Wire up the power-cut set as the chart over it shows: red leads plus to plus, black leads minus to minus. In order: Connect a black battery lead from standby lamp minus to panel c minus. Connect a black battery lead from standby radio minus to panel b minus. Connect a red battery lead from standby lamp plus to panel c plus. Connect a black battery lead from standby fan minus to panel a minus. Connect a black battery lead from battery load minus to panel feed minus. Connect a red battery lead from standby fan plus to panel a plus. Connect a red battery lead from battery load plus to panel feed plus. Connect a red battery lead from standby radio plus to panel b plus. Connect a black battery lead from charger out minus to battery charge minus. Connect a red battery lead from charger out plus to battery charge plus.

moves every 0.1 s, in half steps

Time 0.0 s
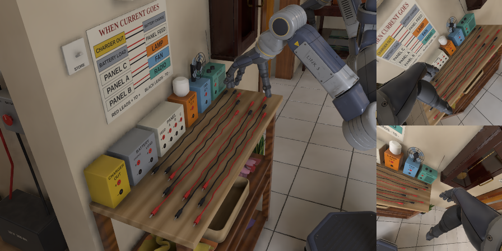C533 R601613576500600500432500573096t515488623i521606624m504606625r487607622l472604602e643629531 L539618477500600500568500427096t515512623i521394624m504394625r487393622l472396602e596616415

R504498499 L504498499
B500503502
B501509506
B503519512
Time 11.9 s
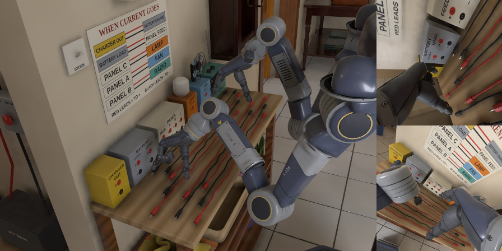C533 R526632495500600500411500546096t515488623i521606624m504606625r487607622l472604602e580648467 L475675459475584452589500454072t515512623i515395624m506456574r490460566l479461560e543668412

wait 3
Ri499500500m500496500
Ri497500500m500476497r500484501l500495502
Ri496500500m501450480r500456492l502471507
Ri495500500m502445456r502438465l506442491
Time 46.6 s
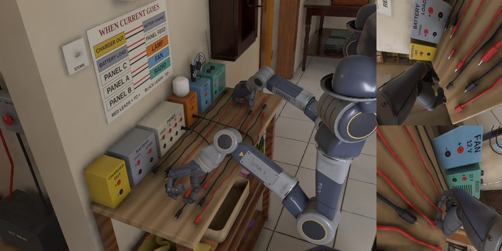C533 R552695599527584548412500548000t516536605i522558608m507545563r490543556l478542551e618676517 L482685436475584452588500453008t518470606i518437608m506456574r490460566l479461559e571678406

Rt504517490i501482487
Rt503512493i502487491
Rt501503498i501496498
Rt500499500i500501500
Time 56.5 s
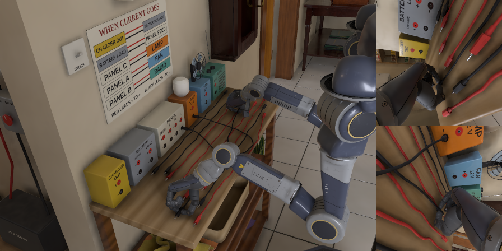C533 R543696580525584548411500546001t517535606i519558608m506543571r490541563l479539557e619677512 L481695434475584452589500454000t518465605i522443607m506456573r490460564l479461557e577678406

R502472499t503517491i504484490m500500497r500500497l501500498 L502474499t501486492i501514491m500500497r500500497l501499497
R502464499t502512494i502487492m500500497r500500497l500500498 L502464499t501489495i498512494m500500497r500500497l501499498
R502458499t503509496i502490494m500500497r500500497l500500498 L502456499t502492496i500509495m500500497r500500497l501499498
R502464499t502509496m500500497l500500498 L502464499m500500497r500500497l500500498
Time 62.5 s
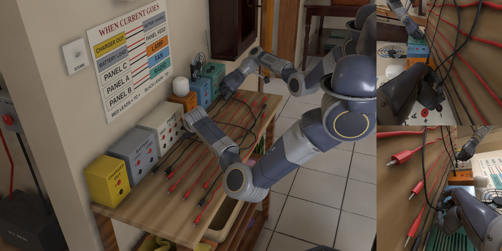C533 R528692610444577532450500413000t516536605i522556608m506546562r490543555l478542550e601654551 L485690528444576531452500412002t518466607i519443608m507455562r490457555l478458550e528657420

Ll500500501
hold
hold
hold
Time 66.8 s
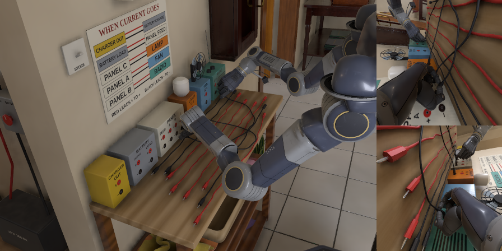C533 R527692611445577533448500414001t516535606i519557608m506546562r490543555l478542551e600653551 L484689529445575535447500415001t517465607i518443608m507455562r490457555l478458550e527656420

R496514497500498500500 L503506496496510497500i501509494l500500501
L504502498498506496500
hold
hold
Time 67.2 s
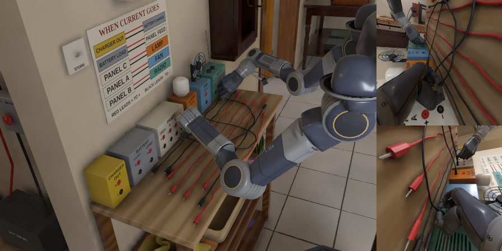C533 R526694611445577533449500414001t516535606i519557608m506546562r490543555l478542551e600653552 L484690529447577536444500417001t517465607i519443608m507455562r490457555l478458551e527655421

hold
hold
hold
hold
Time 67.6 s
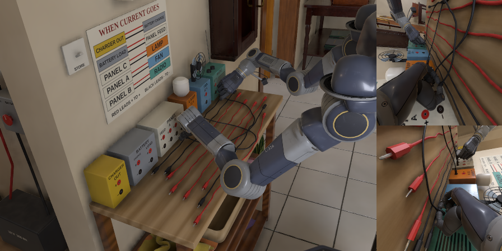C533 R526694611445577533449500414001t516535606i519557608m506546562r490543555l478542551e599653552 L484690529447577536444500417001t517465607i519443608m507455562r490457555l478458551e527655421

R503494501498502496500 L500494496499492498500
R504492503495504491500 L497492495498484496500
L498490496498482496500
R502496499t501509495m500500501 L501490497499482498500
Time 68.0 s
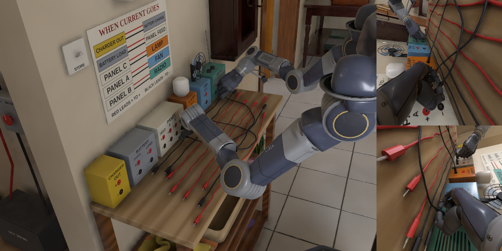C533 R527693612449580532447500415001t516535606i519557608m506546562r490543555l478542551e599651553 L484689529445579529453500412001t517465607i519443608m507455562r490457555l478458551e527655421

R496498497 L497496499499488498500
R493500499500500500500 L495500503t502490495m500500501
R492500497 L493500504
R492498497 L495502503
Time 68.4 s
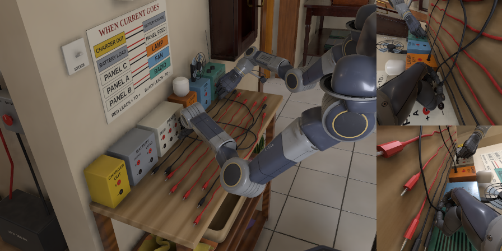C533 R525694612449580532447500415001t516536605i519557608m506546563r490543555l478542551e598650553 L482689529445579527456500410001t517466607i519443608m507455563r490457555l478458551e527655422

R495498498 L496498502502500504500e494494501
Rt501510495i502490494 L496494500504500507500
R497488499502500504500t501512494i502488493 L496494500
R499480498503500505500t502514493i502487492 L497496499
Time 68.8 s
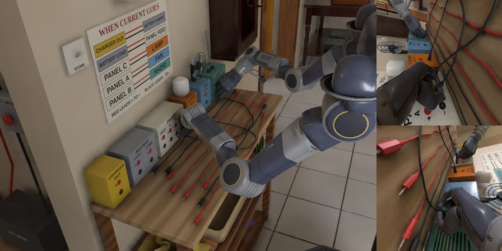C533 R525692612448579532447500415000t515536605i520556608m506546563r490543555l478542551e598650553 L482688530443577528456500410001t518466607i519444607m507455563r490457555l478458551e526654422

R502480499505500504500t502516491i501485490 Lt501488493i502510494
R500482500505500504500t503518490i503483489 Lt501486492i502512493
R499488498t503514493i503487491m500500499 Lt502484490i503514491
R499492498501500502500t502509496i501491495r500501499l500501499 L499498498t502482489i502516489
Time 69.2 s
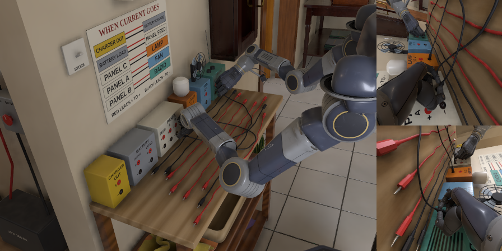C533 R525690612446577534448500415000t515536605i519556608m506546562r490543555l478542551e598651552 L481688530443577528456500410001t518465607i519444608m507455563r490457555l478458551e526654422

Rt503510495i502489494r500501500 Lt502484491i502514491
Ri502490494 Lt502482489i503516490
Rt502508496i501491495l501500500 Lt503480487i504517488
Lt503479486i504518487
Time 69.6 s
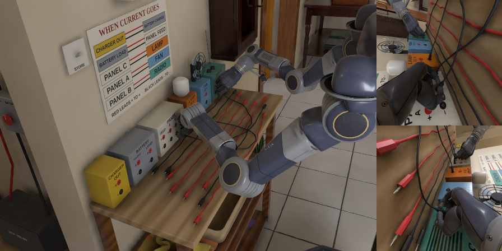C533 R524689612445577534448500415000t515536605i518557608m506546562r490544555l478542550e598651552 L481688530443577528456500410001t518465607i519444608m507455563r490457555l478458551e526654422

Rt502510495i502490494r500499500
Rt502509496i502491495m500500501
hold
R504498495l500500501 L502498495
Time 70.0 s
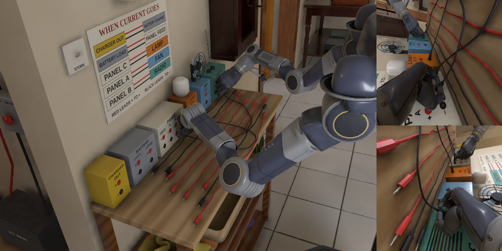C533 R525689612445577534447500415000t515536605i519557608m506546563r490543555l478542550e598651552 L481688530442577528456500410001t518465607i519444608m507455563r490457555l478458551e526654422

R508498494 L503498494
R511500492 L508500494t502481488i503517489
R515502490500502500500 L511500492t502485491i503513492m500500499l500500499
R511510494500504500500 L513502491500504500500t501490494i501509495
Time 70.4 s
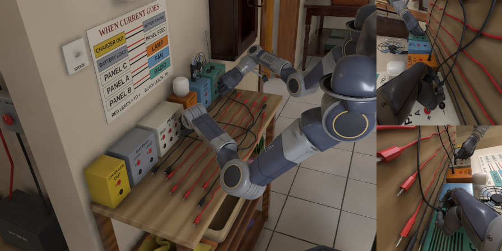C533 R527690611446577534447500416000t515536605i519557608m506546563r490543555l478542551e600654551 L483688529443577528456500410001t518466607i519444608m507455562r490457555l478458550e527655421

R504518500500506500500 L512504494500508500500i502508495
R499518503500506500500 L507506496500508500500l501500500
R498512501500504500500 L504506498500506500500
hold
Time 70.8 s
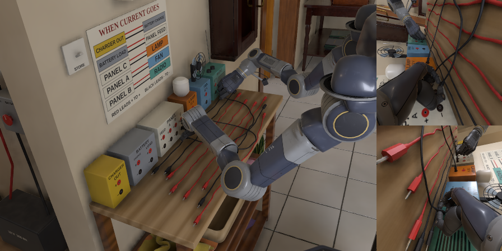C533 R527694612447577536444500417000t515536605i519557608m506546563r490543555l478542551e600655550 L484690529444577531451500413001t518465607i519444608m507455562r490457555l478458550e527656420

R501500497 L504500498
hold
L501498497
hold
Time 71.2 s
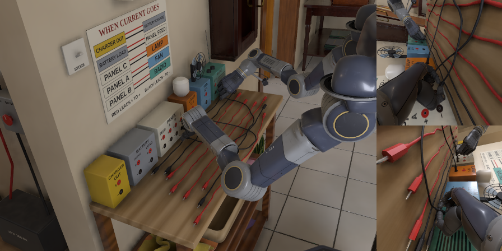C533 R527694612447577536444500417000t515536605i519557608m506546563r490543555l478542551e600655550 L484690529444577531451500413001t518465607i520444608m507455562r490457555l478458550e527656420

hold
hold
hold
hold
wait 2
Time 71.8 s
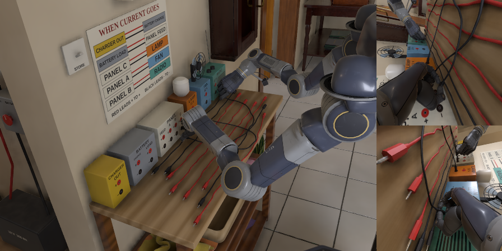C533 R527694612447577536444500417000t515536605i519557608m506546563r490543555l478542551e600655550 L484690529444577531451500413001t518465607i520444608m507455562r490457555l478458550e527656420

R501496497499502498500 L498494496502502499500
R499494498497502495500 L494490497500504500500
R495494498 L493492499
R493498499 L495498503
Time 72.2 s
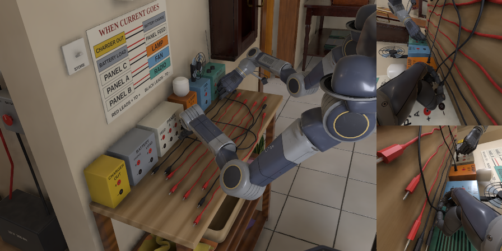C533 R526693612449579535443500418000t515536605i519557608m506546563r490543555l478542551e599653551 L483689529445577532450500414001t518465607i520444608m507455562r490457555l478458550e526655421

R493500499 L496502505
R493500499 L496502505
R495498498
R495496498t503511495i502489493 L496498500t502489494i501510494m500500501l500500501
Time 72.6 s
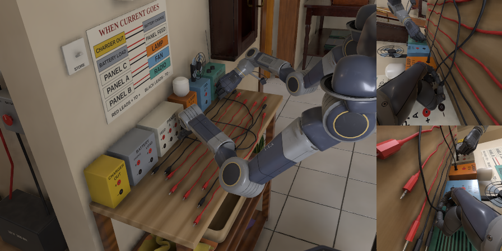C533 R525694612449579535443500418000t515536605i519557608m506546563r490543555l478542551e599653551 L482689530445577532450499414001t518465607i520444608m507455562r490457555l478458550e526654422

R496490497t503513494i502487492 L496496500504500503500t502487493i502511493
R498482496502498504500t503515492i501486491 L495492498t502485492i502513492
R500480496t503516491i499485490 L495492498502500504500t501483490i501515489
R501482497502500504500t504518489i502482488 L497492499503500505500t502487493i498513491m500500499
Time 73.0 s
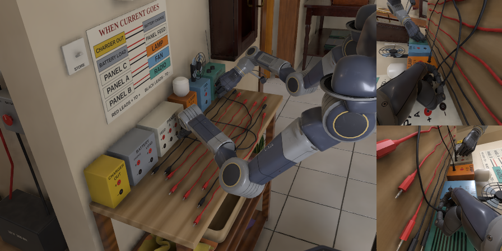C533 R525691612448578536444500417000t515536605i519557608m506546563r490543555l478542551e599653551 L482688530444576533449500414001t519465607i521444608m507455563r490457555l478458551e526654422

R499488498t504517490i504483488 L495494498t502487493i500512493
R499492498501500502500t503513493i502487492m500500499r499501499l500500499 Lt502485491i502513493
R499496498t502509496i501491495 Lt501482489i502513492
Rt503508496 L496500497t501480487i502515491m500500501
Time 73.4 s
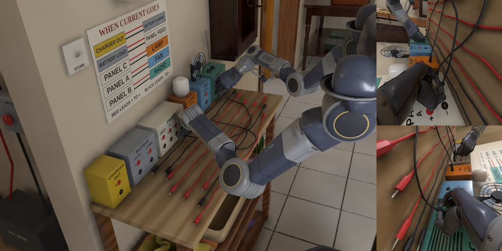C533 R524690612447577536443500418000t516536605i519557608m506546562r490544555l477542550e599653551 L482687530442574534450500414001t520466607i519445606m507455562r490457555l478458551e526654421

Lt502478485i504516490
Rr500500501 Li503516490
hold
hold
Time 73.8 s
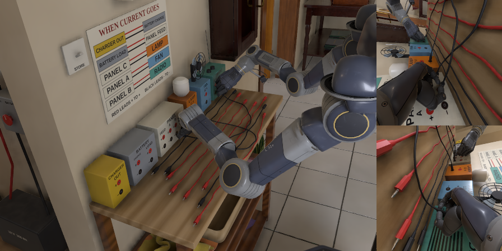C533 R524690612447577536443500418000t516536605i518557608m506546562r490544555l477542550e599653551 L481687530442574534450500414001t520466608i519445606m507455563r490457555l478458551e526654421

R504498495
R508498494
R511500492
R513502491
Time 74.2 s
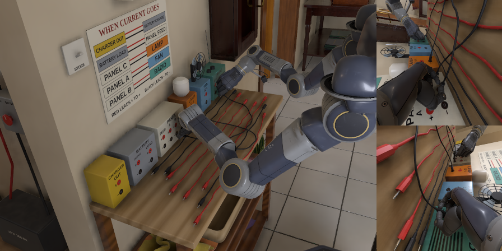C533 R526690611447577536443500418000t516536605i518557608m506546562r490544556l477542550e600654550 L481687530442574534450500414001t520466608i519445606m507455563r490457555l478458551e526654421

R509512495 Lt501478484i503515492
R502520499
R498518501
R498512501
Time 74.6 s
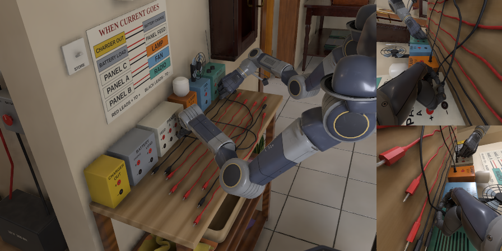C533 R527693611447577536443500417000t517536605i518557608m506546562r490544556l477542550e600655549 L481687530442574534450500414001t520466608i519445606m507455563r490457555l478458551e526654421

hold
hold
R501500497t501509496m500500501l501500501
L497500499
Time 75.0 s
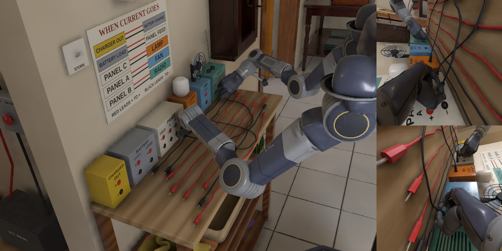C533 R527694611447577536443500418001t517536605i518557608m506546562r490544556l478542550e600655549 L481687530442574534450500414001t520466608i519445606m507455563r490457555l478458551e526654421

hold
hold
hold
Lt500478483
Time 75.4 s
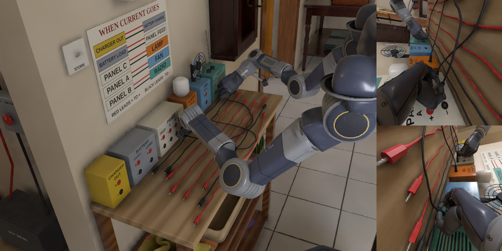C533 R527694611447577536443500418001t516535605i518557608m506545563r490544556l478542551e600655549 L481687530442574534450500414001t520466608i519445606m507455563r490457555l478458551e526654421

hold
R499500498
hold
hold
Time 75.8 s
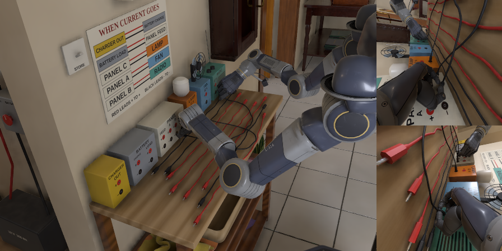C533 R526694611447577536443500418001t516535605i518557608m506545563r490544556l478542551e600655549 L482687530442574534449500414000t520465608i519445607m507455563r490457555l478458551e526654421

hold
hold
hold
R500496500498496496500
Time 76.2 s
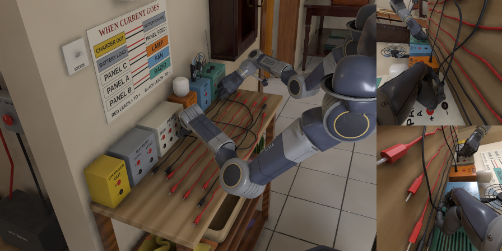C533 R526694611447577536444500417001t516535605i518557608m506545563r490544556l478542551e600655549 L482687530442574534449500414000t519465607i519445607m507455563r490457555l478458551e526654421

R499494503497492495500
R496494502498494496500
R493498499
R490500498
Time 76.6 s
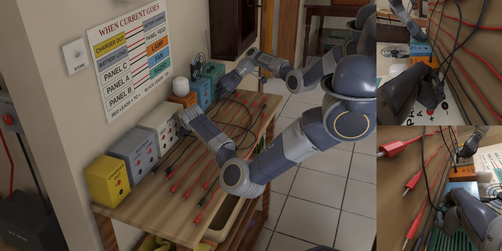C533 R525694612448579533447500415001t516535605i518557608m506545563r490544556l478542551e599651553 L482687530442574534449500414000t519465607i519445607m507455563r490457555l478458551e526654421

R490502498
R493500499
R495496498t500511494i502489493
R499490498t501513493i503487492
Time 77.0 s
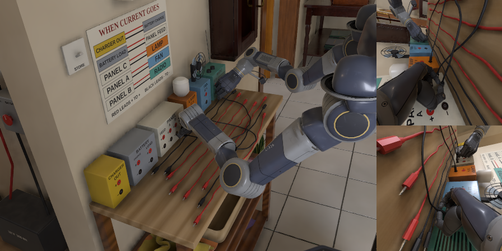C533 R524694612448579533447500415000t516535605i518556608m506545563r490544556l478542551e598650553 L482687530443575534449500414000t519465607i519444607m507455563r490457555l478458551e526654422

R503484496504500503500t501515492i503485491
R501480497505500504500t502517490i504484489
R499478498503500505500t502519488i504482487
R496480502t503520487i504481486
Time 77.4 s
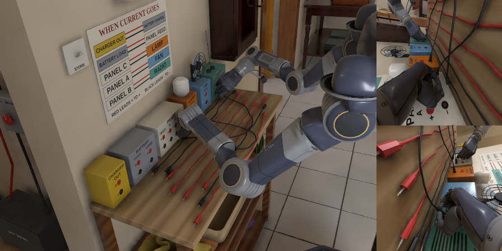C533 R525692612446577534447500415000t516536605i519556608m506546563r490544556l478542551e599652552 L481687530442574534450500414000t519458603i519448606m507455563r490457555l478458551e526654421

R495482503 Lt502484491i504516490
Rt502520488
Li504516489
Lt502482489i504517488
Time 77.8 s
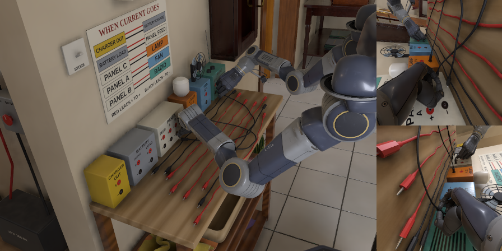C533 R525691612446577534447500415000t516536605i519556608m506546563r490544556l478542551e599652552 L481687530442574534450500414000t519458605i519449607m507455563r490457555l478458551e526654422

Lt502482488i504518487
hold
hold
Li504518486
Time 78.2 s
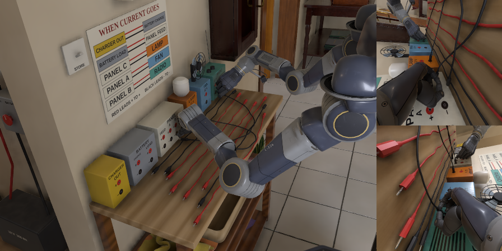C533 R525691612446577534447500415000t516536605i519556608m506546563r490544556l478542551e599652552 L481687530442574534450500414000t518458605i519449608m507455563r490457555l478458551e526654422

hold
hold
R497488499
R501488497
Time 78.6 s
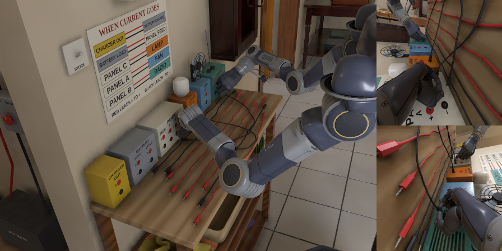C533 R525690612446577534447500415000t516536605i519556608m506546563r490544556l478542551e599652552 L481688530442574534450500414000t518458605i519449608m507455563r490457555l478458551e526654422

R504490495
R508492494
R510496493
R511506492t504514492i503485490m500500499
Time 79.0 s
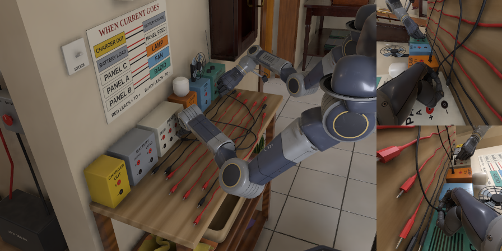C533 R526690611446577534447500415000t513537604i519556608m506546563r490544556l478542551e599654551 L481688530442574534450500414000t518458605i519449608m507455563r490457555l478458551e526654421

R509506495t504510496i502489493r500500499l500500499
R504504498t504507497i502491494
R501502497
Rl501500500
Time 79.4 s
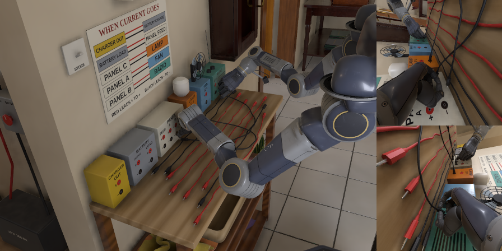C533 R527691611446577534447500415000t514536605i520556608m506546562r490544555l478542550e600654550 L481688530442574534450500414000t518458605i519449608m507455563r490457555l478458551e526654421

hold
Ri500492495
hold
hold
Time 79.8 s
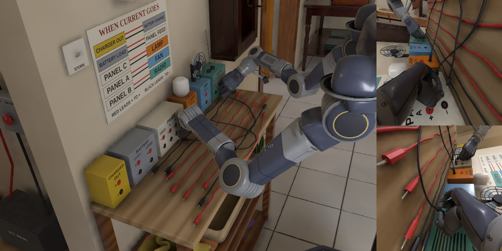C533 R527691611446577534447500415000t514536605i520557608m506546562r490544555l478542550e600654550 L481688530442574534450500414000t518458605i519449608m507455563r490457555l478458551e526654422

hold
hold
R503496496
hold
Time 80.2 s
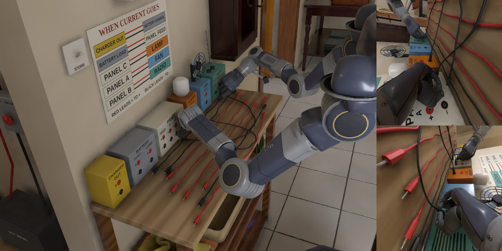C533 R527691611446577534447500415000t514536605i519557608m506546562r490544555l478542550e600654550 L481688530442574534450500414000t518458605i519449608m507455563r490457555l478458551e526654422

hold
hold
L501498497501500502500
L499496498505500509500
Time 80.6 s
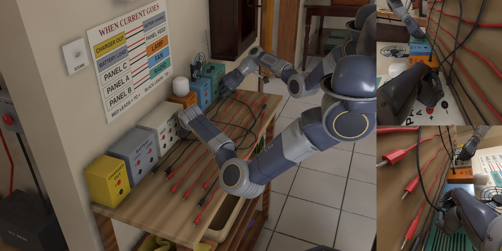C533 R527691611446577534447500415000t514536605i519557608m506546562r490544555l478542550e600655550 L481687530441573534450500414000t518458605i519449608m507455563r490457555l478458551e526654421

L499496498510500515500
Rt504508496i501491494m500500501l500499501 L496498500512500519500
L491498500510500519500
L488496499507500512500
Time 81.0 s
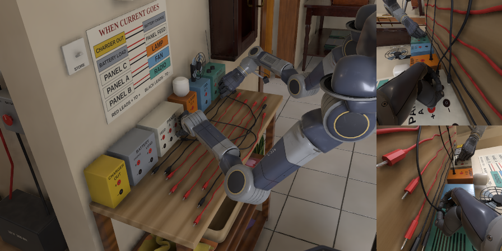C533 R527691611446577534447500415000t515536605i519557608m506546563r490544555l478541551e600655550 L479687531433563539450500414000t518458605i519449608m507455563r490457555l478458551e529658419

L487496500
L488498502
L492498502
R501498497 L494496501
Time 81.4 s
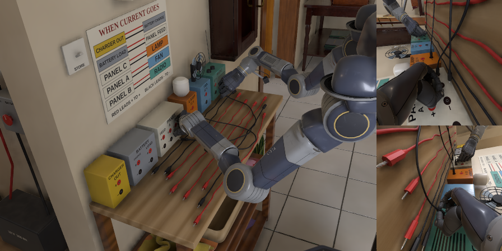C533 R527691611446577534447500415001t516536605i519557608m506546563r490544555l478541551e600655550 L477687532432562540449500414000t518458605i519449608m507455563r490457555l478458551e528657420

L492498502
hold
hold
L499500498
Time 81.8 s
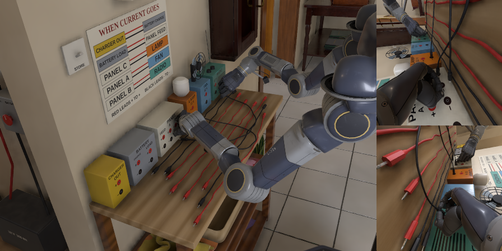C533 R527691610446577534447500415001t516536605i519557608m506546563r490544555l478541551e600654550 L477686532432561540449500414000t518458605i519449608m507455563r490457555l478458550e528657420

L504500498
hold
hold
hold
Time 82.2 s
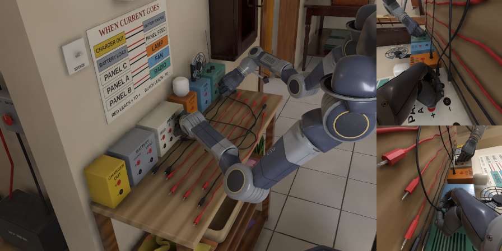C533 R527691611446577534447500415001t516536605i519557608m506546563r490544555l478541551e600654550 L477687532432562540450500414000t518458605i519449608m507455563r490457555l478458551e528657420

L501498497
hold
hold
R499502503497502495500
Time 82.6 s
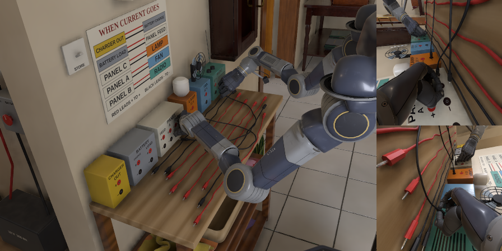C533 R527691611446577534447500415001t516536605i519557608m506546563r490544555l478541551e600655550 L477687532432562540450500414000t518458605i519449608m507455563r490457555l478458551e528657420

R498504505495502491500
R495502503496502493500
R493502499
R490500498
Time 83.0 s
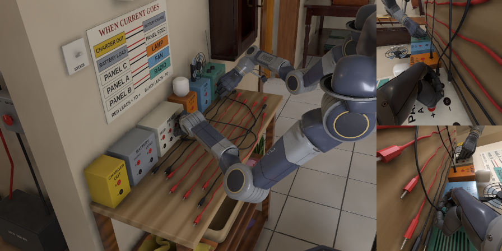C533 R526693612450580533445500416001t516536605i519557608m506546563r490544555l478541551e599652552 L477687532432562540450500414000t518458605i519449608m507455563r490457555l478458551e528657420

R493500499
R495500498
R497496499
R500490500502500504500
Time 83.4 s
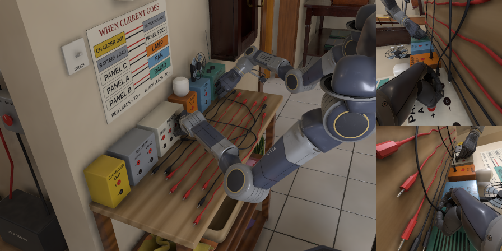C533 R525692612449580533445500416001t516536605i519557608m506546563r490544555l478541551e598651553 L477687532432562540450500414000t518458605i519449608m507455563r490457555l478458551e528657420

R502484499503500505500
R504484498505500504500
R502484499505500506500t501510496i501490495
R499488498t502512494i502488493
